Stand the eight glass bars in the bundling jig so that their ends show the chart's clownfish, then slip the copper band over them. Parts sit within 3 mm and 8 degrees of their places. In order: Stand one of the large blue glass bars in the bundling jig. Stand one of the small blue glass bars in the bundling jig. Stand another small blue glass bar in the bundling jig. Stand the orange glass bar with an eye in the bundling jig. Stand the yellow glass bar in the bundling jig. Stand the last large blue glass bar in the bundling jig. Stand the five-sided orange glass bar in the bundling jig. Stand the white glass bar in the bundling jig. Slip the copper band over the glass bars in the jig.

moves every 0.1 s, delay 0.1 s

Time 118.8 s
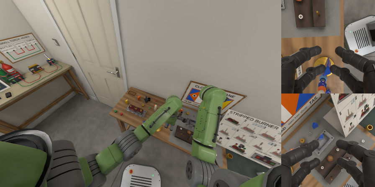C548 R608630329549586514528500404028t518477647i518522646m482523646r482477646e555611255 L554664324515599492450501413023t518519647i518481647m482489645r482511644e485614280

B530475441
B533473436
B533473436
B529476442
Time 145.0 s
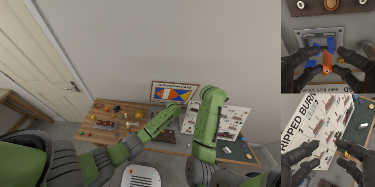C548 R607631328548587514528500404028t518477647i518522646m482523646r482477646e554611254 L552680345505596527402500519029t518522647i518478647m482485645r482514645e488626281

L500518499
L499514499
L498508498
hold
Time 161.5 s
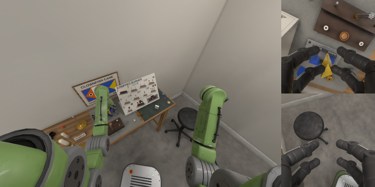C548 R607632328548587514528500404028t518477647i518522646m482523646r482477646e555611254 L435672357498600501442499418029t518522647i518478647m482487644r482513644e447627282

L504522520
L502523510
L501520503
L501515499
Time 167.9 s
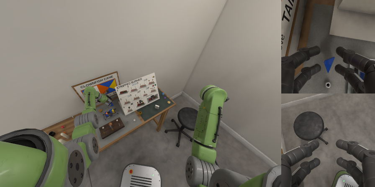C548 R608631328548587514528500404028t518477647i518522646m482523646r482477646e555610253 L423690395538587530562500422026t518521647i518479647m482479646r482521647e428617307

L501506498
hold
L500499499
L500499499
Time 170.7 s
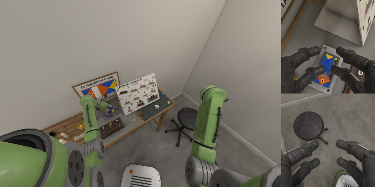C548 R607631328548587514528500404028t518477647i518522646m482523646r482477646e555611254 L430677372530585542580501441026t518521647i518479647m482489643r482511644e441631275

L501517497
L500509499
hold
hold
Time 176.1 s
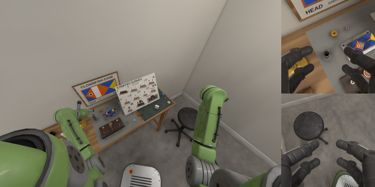C548 R608631328548587514528500404028t518477647i518522646m482523646r482477646e555611254 L391664347494584554599500511053t518534647i518466647m482466647r482534647e445631258

L448489468500471501500e495498501
L446495469499471501500
L445500471499471500500
L444505473499470499500
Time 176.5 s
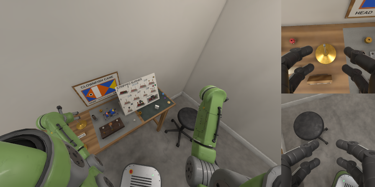C548 R608631328548587514528500404028t518477647i518522646m482523646r482477646e555611254 L368660333472584547586500551053t518534647i518466647m482466647r482534647e443630258

L444509474499471500500
L444511475499471500500
L445512476498471499500
L445513476498471499500
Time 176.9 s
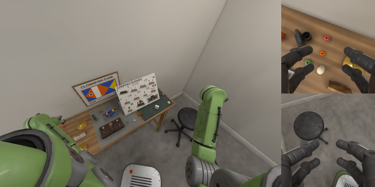C548 R608631328548587514528500404028t518477647i518522646m482523646r482477646e555611254 L343664322457585530556499583053t518534647i518466647m482466647r482534647e433629263

L445514475499472500500
L447514476499473500500
L450514476500474500500
L455512478500476500500
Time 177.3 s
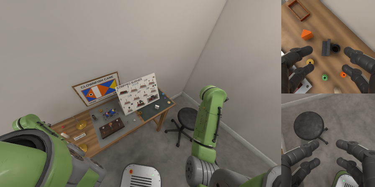C548 R608631328548587514528500404028t518477647i518522646m482523646r482477646e555611254 L319670311451587508517500599053t518534647i518466647m482466647r482534647e417624269

L461511481500479500500
L468509484500483501500
L474507486500486501500
L480504489500489501500
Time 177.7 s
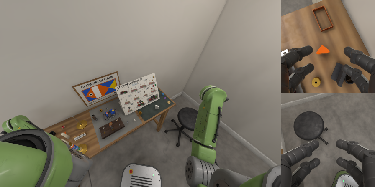C548 R608631328548587514528500404028t518477647i518522646m482523646r482477646e555611254 L301676302452587493485500599053t518534647i518466647m482466647r482534647e402617274

L485503492500492500500
L493501496500495500500
L498499498
hold
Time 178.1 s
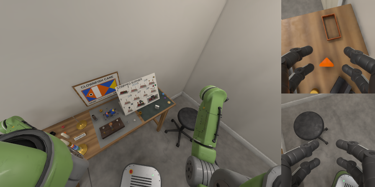C548 R608631328548587514528500404028t518477647i518522646m482523646r482477646e555611254 L294678298453587486472500596053t518534647i518466647m482466647r482534647e393611276

hold
hold
hold
L502510499
L503521498
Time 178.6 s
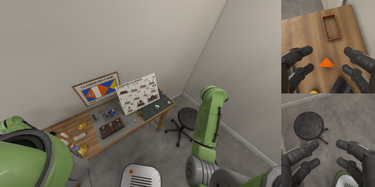C548 R608631328548586514528500404028t518477647i518522646m482523646r482477646e555611254 L294678298453587486472500596053t518534647i518466647m482466647r482534647e393611276

L502525498
L502524498
L502520498
L501514499
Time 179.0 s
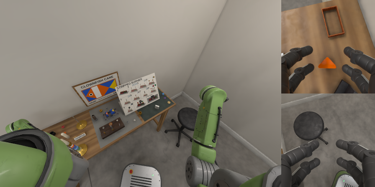C548 R608631328548586514528500404028t518477647i518522646m482523646r482477646e555611254 L294689298453587486472500596053t518534647i518466647m482466647r482534647e392612277

L501507499
hold
hold
hold
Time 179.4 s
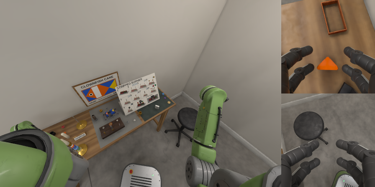C548 R608631328548586514528500404028t518477647i518522646m482523646r482477646e555611254 L295693298453587486472500596053t518534647i518466647m482466647r482534647e391612277

hold
hold
L501498499
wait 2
L502499499
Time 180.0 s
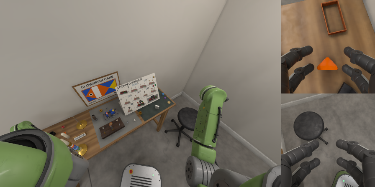C548 R608631328548586514528500404028t518477647i518522646m482523646r482477646e555611254 L295693298453587486472500596053t518534647i518466647m482466647r482534647e391612277

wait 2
Lm500509501r500491501
Lm500515497r500486498
Lm500515497r500485497
Lm500515496r500485496
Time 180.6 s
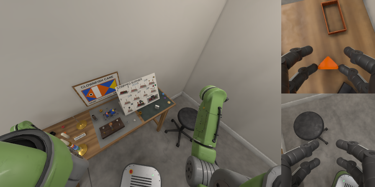C548 R608631328548586514528500404028t518477647i518522646m482523646r482477646e555611254 L295693298453587486472500596053t518534647i518466647m482475647r482527647e391612277

L501498499500500501500m500514496
Lr500486496
hold
hold
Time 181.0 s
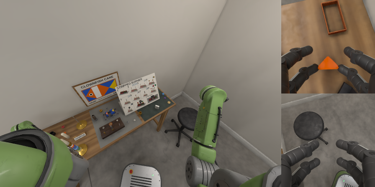C548 R608631328548586514528500404028t518477647i518522646m482523646r482477646e555611254 L295693298452587486472500596053t518534647i518466647m482475646r482526646e391613277

hold
L501486499500502500500
L501471499500505500500
L502459499500511500500
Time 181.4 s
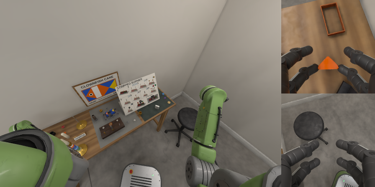C548 R608631328548586514528500404028t518477647i518522646m482523646r482477646e556611254 L295689298452587487474500597053t518534647i518466647m482475646r482526646e393613277

L504452500500519500500e515507487
L510446501500524500500
L518444502500526499500
L532453505500528499500
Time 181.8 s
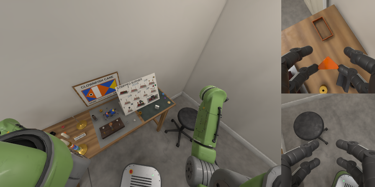C548 R608631328548586514528500404028t518477647i518522646m482523646r482477646e555611254 L298668299450587502503500600053t518534647i518466647m482475646r482526646e400616271

L546466507500528499500
L556482510500528499500
L560493513500528499500
L560499516500528499500
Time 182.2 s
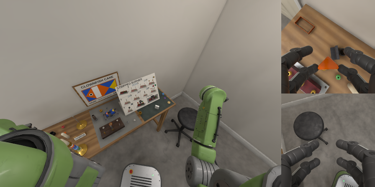C548 R608631328548586514528500404028t518477647i518522646m482523646r482477646e555611254 L318656304455587522544500590053t518534647i518466647m482475646r482526646e414620265

L559500519500528499500
L559501522500528499500e531510492
L558501524501528499500e528508493
L558500526501528499500e525505494
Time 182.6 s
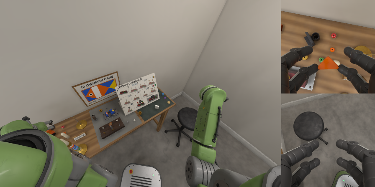C548 R608631328548586514528500404028t518477647i518522646m482523646r482477646e555610254 L344655313467587538577501564053t518534647i518466647m482475646r482526646e430625260

L557499527501528500500e522502495
L557500528501529500500e519502496
L557500529501528499500e515501497
L556500530501528499500e511501499
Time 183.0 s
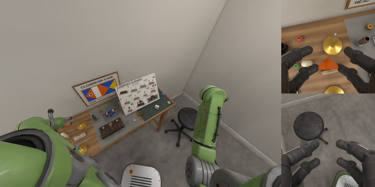C548 R608631328548586514528500404028t518477647i518522646m482523646r482477646e555611254 L370655326484586549596502527053t518534647i518466647m482475646r482526646e441627258

L555500531501529500500e506501501
L553500533501529500500
L552500534501528500500
L551500536502528500500
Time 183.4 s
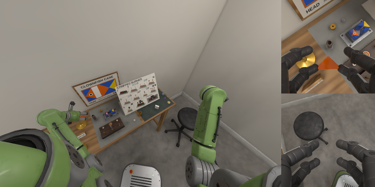C548 R608631328548586514528500404028t518477647i518522646m482523646r482477646e555611254 L394655341505586552599504485053t518534647i518466647m482475646r482526646e444627258

L549500538502528500500
L546502540502528500500
L543506542501528499500
L536519537499527499500
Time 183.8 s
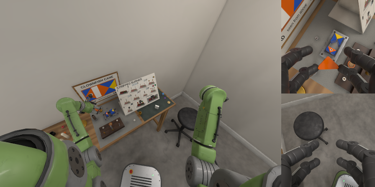C548 R608631328548587514528500404028t518477647i518522646m482523646r482477646e555611254 L415656358525585547584505446053t518534647i518466647m482475646r482526646e441626265

L528531530498526499500
L518538518498523499500
L509538508498520499500
L504535501499514499500
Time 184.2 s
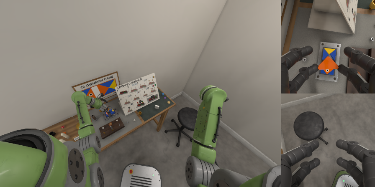C548 R608631328548587514528500404028t518477647i518522646m482523646r482477646e555611253 L426671368541586531559501419053t518534647i518466647m482475646r482526646e436625279

L501529498500508500500
L500523498
L501515499
L501508499
